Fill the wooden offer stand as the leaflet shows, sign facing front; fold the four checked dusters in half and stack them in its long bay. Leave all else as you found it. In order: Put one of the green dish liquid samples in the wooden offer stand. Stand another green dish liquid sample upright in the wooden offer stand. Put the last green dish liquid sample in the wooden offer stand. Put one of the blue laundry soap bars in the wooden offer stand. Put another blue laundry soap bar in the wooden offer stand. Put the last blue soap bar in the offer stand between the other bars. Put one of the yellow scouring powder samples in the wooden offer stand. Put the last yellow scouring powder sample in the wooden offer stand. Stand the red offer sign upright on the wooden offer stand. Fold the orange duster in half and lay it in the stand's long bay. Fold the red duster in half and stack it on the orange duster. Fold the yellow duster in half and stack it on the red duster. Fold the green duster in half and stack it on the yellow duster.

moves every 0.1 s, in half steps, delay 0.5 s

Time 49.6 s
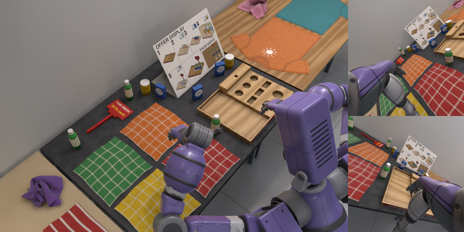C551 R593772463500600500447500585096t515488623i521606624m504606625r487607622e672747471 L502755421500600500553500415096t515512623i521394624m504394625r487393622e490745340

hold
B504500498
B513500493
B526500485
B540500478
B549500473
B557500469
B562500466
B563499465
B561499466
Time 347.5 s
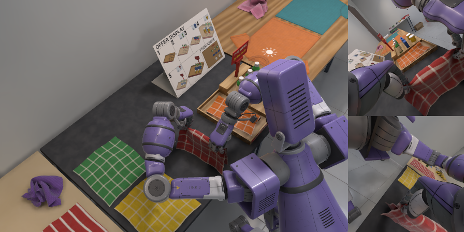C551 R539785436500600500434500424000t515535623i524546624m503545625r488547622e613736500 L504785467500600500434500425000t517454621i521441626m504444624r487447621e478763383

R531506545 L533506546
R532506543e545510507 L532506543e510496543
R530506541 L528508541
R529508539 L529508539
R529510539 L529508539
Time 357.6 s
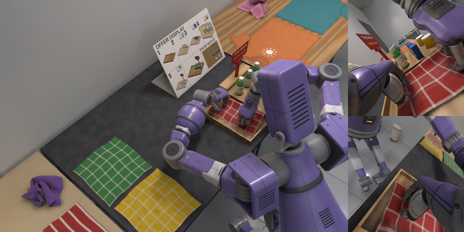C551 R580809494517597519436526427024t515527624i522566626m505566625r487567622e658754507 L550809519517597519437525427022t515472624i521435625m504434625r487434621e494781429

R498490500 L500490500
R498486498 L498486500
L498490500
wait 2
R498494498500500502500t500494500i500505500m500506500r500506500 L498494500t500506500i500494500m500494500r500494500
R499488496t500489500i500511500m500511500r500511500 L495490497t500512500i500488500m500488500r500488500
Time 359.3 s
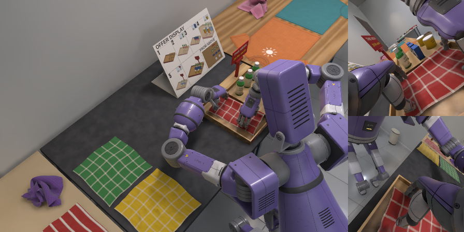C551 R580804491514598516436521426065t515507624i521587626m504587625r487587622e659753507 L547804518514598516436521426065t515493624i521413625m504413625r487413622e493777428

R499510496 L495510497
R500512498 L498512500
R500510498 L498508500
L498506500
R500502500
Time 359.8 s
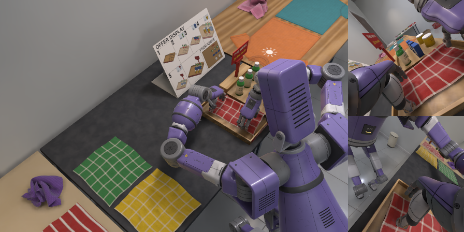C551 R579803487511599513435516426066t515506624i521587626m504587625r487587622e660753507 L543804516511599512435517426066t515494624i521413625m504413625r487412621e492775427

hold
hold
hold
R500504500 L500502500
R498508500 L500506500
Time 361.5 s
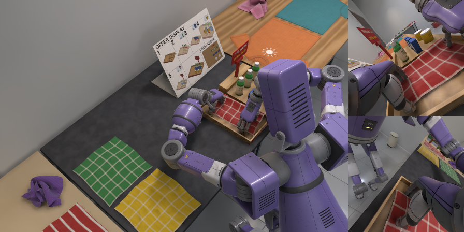C551 R580809487510599512435516426066t515506624i521588626m504587625r487587622e662756507 L543809516510599512435516425068t515495624i521413625m504413625r487412621e493778427

Lt501495500
Ri499500501
Rm501499500
hold
R502500500
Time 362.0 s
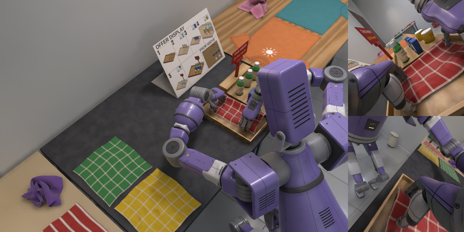C551 R582809490510599512435515426066t515506624i521587625m504588625r487587622e664757506 L544809518510599511435515425068t515496625i521413625m504413625r487412621e494777429

L500502502
R502498502502500498500 L502502502502500498500
R502496502i501500500 L504500503503500496500
R502494502503500496500 L502498502503500496500t500499500
R501494504505500497500 L504496503505500497500
R501494504505500497500 L503496505505500497500t500501500
R504496503505500497500 L503496505505500497500
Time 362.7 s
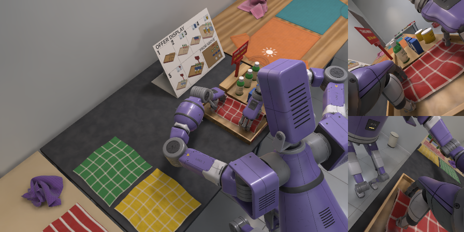C551 R583809490510599512435516426066t515506624i521587626m504587625r487587622e664757506 L545809519510599512435516425065t515492625i521413625m504413625r487412621e494778430

R504498503503500496500 L505498505503500496500t500502500
R504498503503500496500 L505498505503500496500
R503498505 L505498505503500496500
R502498502502500498500 L505498505503500496500
R502500502502500498500 L503500505502500498500
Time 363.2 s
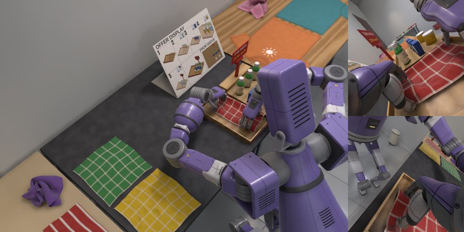C551 R584807491513598515436520426066t515506624i522587626m505587625r487587622e664755506 L546808520513598515436520426065t515492625i521413625m504413625r487412621e494779429

L502500502
R500500500
hold
hold
R500500500502500498500t500506500i499496500m499494500r500495500 L500500500502500498500t500495500i500506500m500506500r500506500
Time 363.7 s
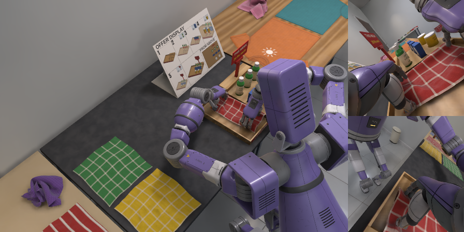C551 R584807492515597518436523427066t515506624i522587626m505587625r487587622e663754506 L547808521516597518436524427066t515494625i521413625m504413625r487412621e495780429

R502500502t500511500i499490500m499489500r500489500 L502500500t500489500i500511500m500511500r500511500
R502500502503500496500t500512500i500489500m500488500r500489500 L502500502503500496500t500489500i500512500m500512500r500512500
R504498503505500495500t500504500i500491500m500495500r500495500 L502498502505500495500t500491500i500505500m500505500r500505500
R502498502507500495500t500503500m500497500r500497500 L502498502507500495500t500497500i500503500m500503500r500503500
R502500502505500495500t500501500r500495500 L502500502505500495500t500502500i500501500m500501500r500502500
R504500503505500495500t501509499i500495499m500496499r500493500 L503500505505500495500t500496499i500505499m500503499r500507500
R504500503505500495500t501500500i500498500m500499500r500499500e494488501 L501500504505500495500t500498500i500501500m500501500r500501500
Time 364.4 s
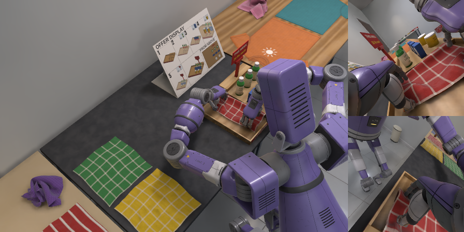C551 R585807492516597519436525427056t515511624i521583626m504582625r487583622e663754506 L547808521516597519436525427057t515490625i521418625m504418625r487418622e495780429

R502500502505500495500t499500500i500501500r500502500 L502500502505500495500t500494499i500503500m500502500r500503500e495506495
R502500502505500495500t499498500 L502500502505500495500t499500500i500499500m500500501r500497500
R502500502505500497500 L504498503505500497500i500499500
R502500500503500496500 L504500501505500497500t500502500m500499500
hold
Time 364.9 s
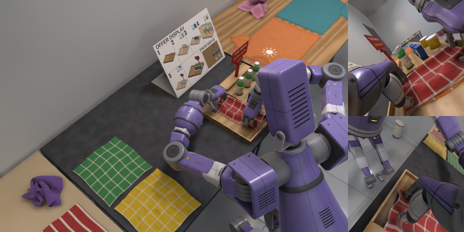C551 R586807494521595524438532429037t515521624i521572625m504573625r487572622e661753507 L548807523521595524438532429040t515482624i521427625m504426625r487428622e495782428

hold
hold
Ri500499500m500499500r500498500 Lm500501500r500501500
R502500502502500498500t500502500i500498500r500495500 L502500502500500498500t500497500i500501500r500505500
R503500505505500497500t501509499i500494499m500497499r500494500 L504500503503500496500t501490499i500505499m500503499r500506500
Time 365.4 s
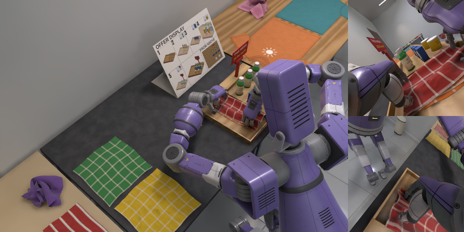C551 R586807494524593528439537430040t515520624i521575626m504574625r487574622e660751507 L549807523524593528439537430039t515480624i521426625m504426626r487425622e494784427

R503498505505500497500t500502500i500498500m500499500r500498500 L505498505505500495500t500498500i500501500m500501500r500502500
R505498505507500495500t500499500r500503500 L507498506507500495500t500492499i500505500m500503500r500503500
R505498505507500493500 L507500506507500493500t499504501i500499501m500500501r500497500
R505498507507500493500i500501500 L507500506507500493500
R505498507507500493500 L507498507507500493500m500499500
R507498507507500493500 L509498508507500493500
R507498506507500493500 L507498506507500493500
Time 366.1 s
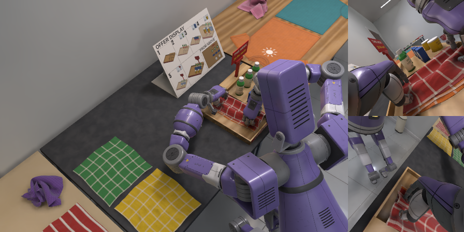C551 R587806495527592530440540431031t515525624i521571625m504572625r487569622e659750507 L550807524527591530440541431032t516475624i521429625m504428625r487430622e494785426

R505498505507500493500 L507498506507500493500
R503500505507500493500 L505500505507500495500
R503500505 L503500505505500497500
hold
L502500500
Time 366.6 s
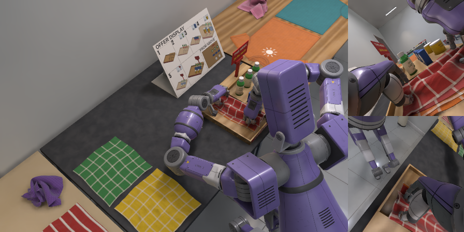C551 R588806497531588536442548434036t515521624i521572625m504572625r487573622e657748507 L552806526532588536442548434035t515478625i521428626m504428625r487427622e496789426

hold
hold
R498500498
R497500495 L500500498
R493500493 L498502498
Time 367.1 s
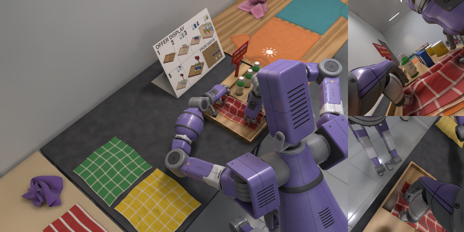C551 R590805498536584541445554437036t515521624i521572625m504572625r487573622e656747507 L553806527536584541445554437036t515479625i521428626m504428625r487427622e497792426

R492502490 L496502497498500502500
R492504490498500502500 L496502497
R493504493495500503500 L498502498498500502500
R497504495495500503500 L498504498495500503500
R498506498495500505500 L498506500495500505500
R496506497494500507500 L496506497494500507500
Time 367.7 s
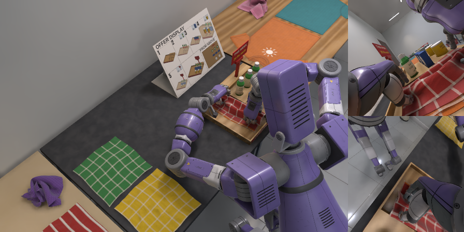C551 R589805497535584541445554437036t515521624i521572625m504572625r487573622e655747507 L553806527536584541445554437036t515479625i521428626m504428625r487427622e497792425

R493504494493500507500 L495504493492500509500
R493502493491500506500 L491504492490500508500
R492502490490500508500 L489502492490500508500
R492502490492500509500e506502499 L492502490493500507500
R492502490492500509500e511500498 L492502490491500506500t500503500
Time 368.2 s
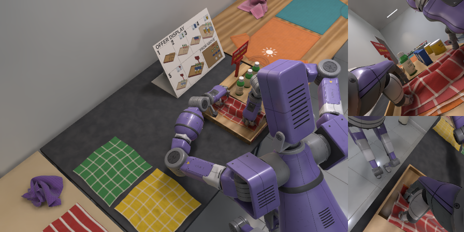C551 R587806496533586538443550435036t515521624i521572625m504572625r487573622e655748507 L552807526533586538443550435036t515478625i521428626m504428625r487427622e496790426

R491500492490500508500 L492502490490500508500
R493502493490500508500 L493504493492500509500t501504500
R493502493490500508500 L494504491492500509500
R491502492493500507500 L492502490490500508500
R493502493493500505500 L493502493493500505500t500504501
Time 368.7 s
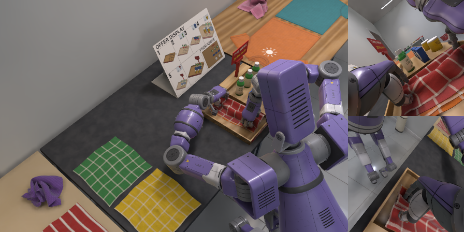C551 R585808493526592530440540431036t515521624i521572625m504572625r487573622e657750507 L550808524526592530440540431034t515477624i521428626m504428625r487427622e495787426

R495500495495500505500 L496502497495500503500
R498500498 L498502498
hold
hold
Lt500504500
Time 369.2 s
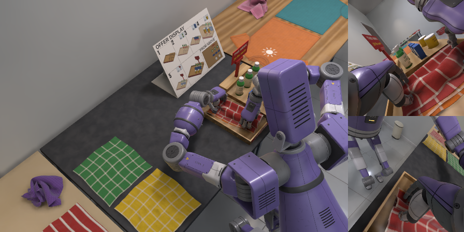C551 R583808490520595522437530428036t515521624i521572625m504572625r487573622e659752507 L548808521519596522437529428035t516478624i521428626m504428625r487427622e494782427

Rt500502500i500497500m500497500r500496499 L500502500500500500500t500499500i500504500m500503500r500503500
R501500504495500503500t500504500i500495500m500495500r500494499 L500502500498500502500t500496500i500506500m500505500r500505500
R503498507493500507500i500495500m500495500 L500502502495500505500i500506500m500505500r500505500
R506498509490500508500t500503500i500495500m500495500r500495500 L502502502493500507500t500496500i500506500m500505500r500505500
R506498509488500510500t500503500i500495500m500495500r500496500 L504502501490500508500t499496500i500506500m500505500r500505500
R506500509490500510500t500503500i500495500m500495500r500496500 L504502501490500510500i500506500m500505500r500505500
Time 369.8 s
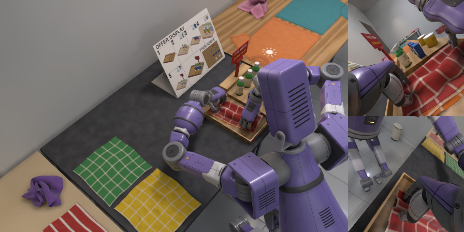C551 R582808490518596521437527428036t515521624i521572625m504572625r487573622e659753507 L547808520518596521437528428035t515478624i521428626m504428625r487427622e494781427

R504502509492500509500t500503500i500495500m500495500r500496500 L502500500490500510500t500496500i500507500m500505500r500505500
R503502505493500507500t500503500i500495500m500495500r500496500 L502500500490500508500t500496500i500507500m500505500r500505500
R502502502495500503500t500503500i500495500m500495500r500496500 L502500500493500505500t500496500i500507499m500505500r500505500
R502502502498500502500t500504500i500494500m500495500r500496500 Lt500496500i500507499m500505500r500505500
Rt500504500i500494500m500495500r500496500 L500500500500500502500t500496500i500506499m500505500r500505500
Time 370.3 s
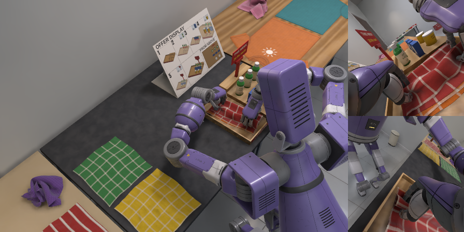C551 R583808491511599513435517426023t515526624i521564625m504564625r487565621e664756506 L547809520512598514435519426021t515472624i521438626m504436625r487435622e495779430

R500500500t500504501i500494500m500495500r500495500 Lt500495500i500505500m500505500r500505500
Rt500504501i500494500m500494500r500495500 Lt500495500i500504499m500505500r500506500
Rt500505500i500494499m500494500r500495500 Lt500495500m500506500r500506500
Rt500507500i500494499m500494500r500495500 Lt500493500i499503499m500506500r500506500
Rt500507500r500495500 Lt500492499m500505499
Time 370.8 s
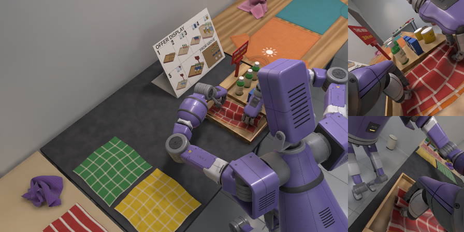C551 R584808492507599508435510425011t515531624i521556626m504557626r487559621e667758505 L548809520507599508435511425006t515467624i521448625m504443625r487443622e497776433

Rt500508499r500495500 Lt500492498
Rt500510497i499495498m501496498 Lt501482494i499511496m501506497
Rt501518493i499490496m501493496 Lt503475490i498516494m501508496
Rt503526489i498485494m501491495 Lt503472488i498517493m501509495
Rt503528488i498484493
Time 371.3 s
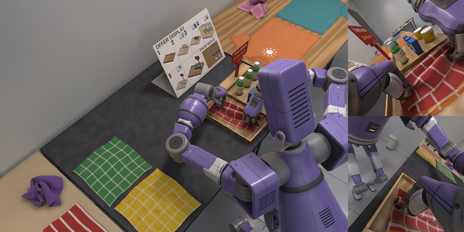C551 R584808492507599508435510425000t515535625i521550626m504550626r487552622e667758505 L548809520506599508435510425000t515464625i522449626m504450626r487451622e497776433

hold
hold
R500498500 L500496502500500498500
R502494502502500498500 L500492502502500498500
R503488505503500496500 L502488502505500497500
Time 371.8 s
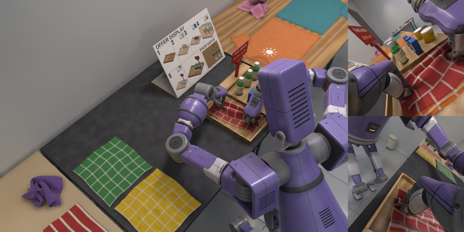C551 R584808492507599508435511425000t515537625i522549625m504548626r487547622e667758505 L548809520507599508435510425000t514463625i519449626m503451626r487453622e497776433

R505482505505500495500 L501482504505500495500
R505480505505500495500 L501480504505500495500e494492499
R505480505507500495500e494484501 L501478504505500495500
R507480506507500493500e498480500 L503478505505500495500
R507480507506500493500e498482500 L505476507507500493500
R508482510505500495500 L504480509
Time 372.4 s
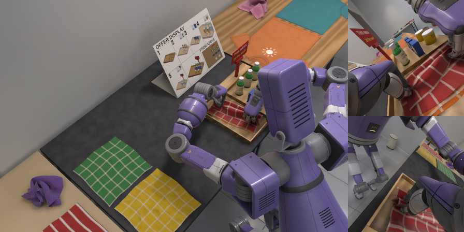C551 R584806493508599510435513425000t515537625i521549625m504548626r487547622e666757505 L548807521509599510435513425000t515463625i520449626m503451626r487453622e497776433

R510486510 L506484509505500497500
R510486512503500496500 L508482512505500497500
R512486513503500496500 L508484512503500496500
R510486512503500496500 L508484512503500496500
R510488512503500496500 L508486510
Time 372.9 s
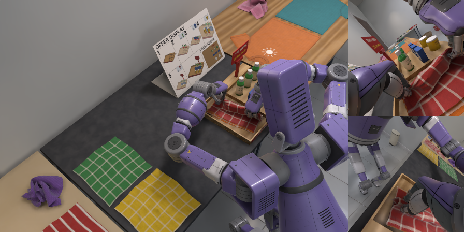C551 R586801495514598516436521426000t515537625i521549625m504548626r487547622e665753505 L549801522514598515436521426000t515463625i520449626m503451626r487453622e496775433

R508490510502500498500 L504490509502500498500
R507494506 L503494507
hold
hold
hold
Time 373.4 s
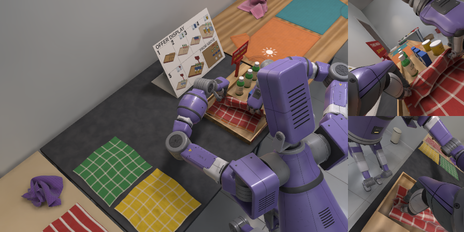C551 R589797498516597518437525427000t515537625i521549625m504548626r487547622e666751505 L551796525516597518436525427000t515463625i520449626m503451626r487453622e497774435

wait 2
R502496502 L500494502
R504490503 L502488502
R505484505 L504482503
R505478505 L505478505
R507476507 L505476507
R507478507 L505478507
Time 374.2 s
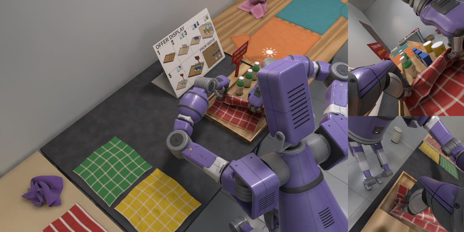C551 R590796500517597519437525427000t515537625i521549625m504548626r487547622e667750504 L552795527517597519436526427000t515463625i520449626m503451626r487453622e498773436

R509484508 L507484507
R508494510 L506494509
R510504512 L508504512
R512510513 L512510513
R510510510e509498496 L510510510
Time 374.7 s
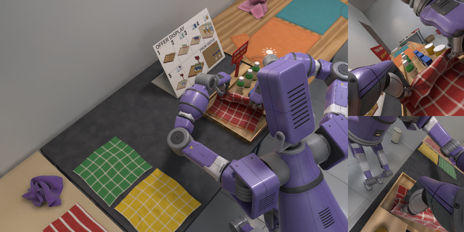C551 R591791501517597519437525427000t515537625i521549625m504548626r487547622e667749504 L553790528517597519436526427000t515463625i520449626m503451626r487453622e499771438

R509508508 L507508507
hold
L500502502
hold
hold
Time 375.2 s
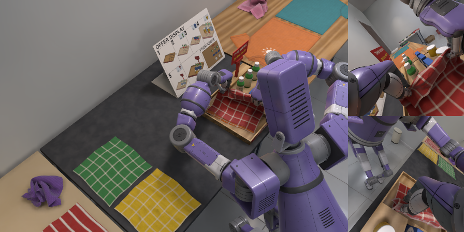C551 R593790504517597519437525427000t515537625i521549625m504548626r487547622e669749503 L555789530517597519436525427000t515463625i520449626m503451626r487453622e502770440

R498504498 L498502500
R496508497 L496504497
R493512494 L493508493
R490512490 L490510490
R487510485 L487510485
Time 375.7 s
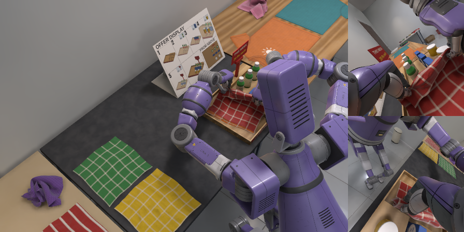C551 R594791505517597519437525427000t515537625i521549625m504548626r487547622e670749503 L556791531517597519436525427000t515463625i520449626m503451626r487453622e503771441

R483510482 L483510482e483498482
R484510480498500502500 L483510482498500502500e484500480
R484512480 L483510482e487502485
R485516483497502504500 L485518483495500503500
R487518485497500504500 L487520485
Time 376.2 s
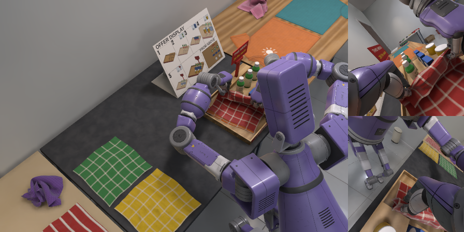C551 R592794503517597519437526427000t515537625i521549625m504548626r487547622e669750504 L555792530517597519436526427000t515463625i520449626m503451626r487453622e501772440

R486520487495500503500 L489522485495500503500
R486520487495500505500 L487522485495500503500
R488520489 L488522489495500503500
R492520490497500504500 L491522492497500504500
R493520493495500503500 L495522495497500504500
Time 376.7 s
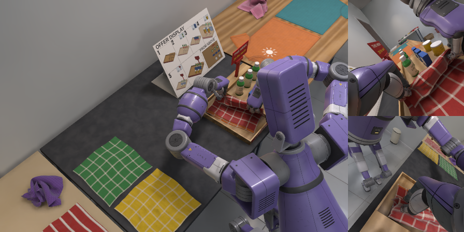C551 R588797498515597518436523427000t515537625i521549625m504548626r487547622e666750505 L550796525515597517436523426000t515463625i520449626m503451626r487453622e497773435

R497520495495500503500 L497522495495500503500
R496520497497500504500 L497522495495500503500
R496518497497500504500 L497522495497500504500
R496516497497500504500 L496518497
R498512498498500502500 L498514498498500502500
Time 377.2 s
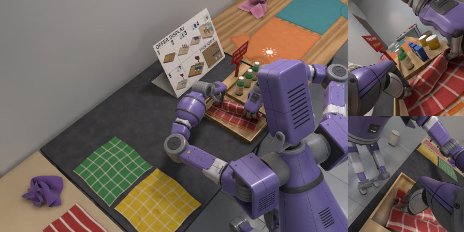C551 R585802495512598514436519426000t515537625i521549625m504548626r487547622e665754505 L548801522512598514436519426000t515463625i520449626m503451626r487453622e495775432

L498508500
hold
R500500500
hold
hold
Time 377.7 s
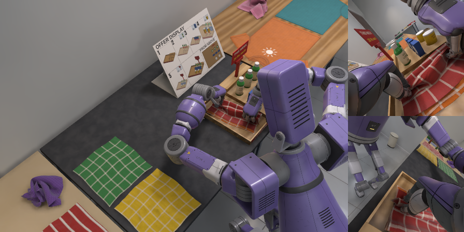C551 R584808494509599511435514425000t515537625i521549625m504548626r487547622e665757506 L547807520510599511435515425000t515463625i520449626m503451626r487453622e496777432

R500504500 L500502500
R498508500 L500504500
R496508497 L498506500
R497508495 L498504500
R494506491 L498504498
R492504490 L498502498
R490502488e491494502 L496502497
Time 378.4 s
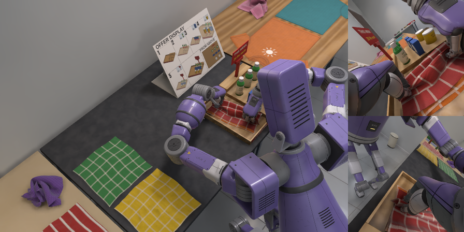C551 R584808494509599511435514425000t515537625i521549625m504548626r487547622e665757506 L546808520509599510435514425000t515463625i520449626m503451626r487453622e496777432

R490500488e491492502 L496500497
R493494493 L498496498502500498500
R496488497502500498500 L502488500505500497500
R502478502505500497500 L505478505505502495500
R505470505505500497500t503527489 L507472507507502493500
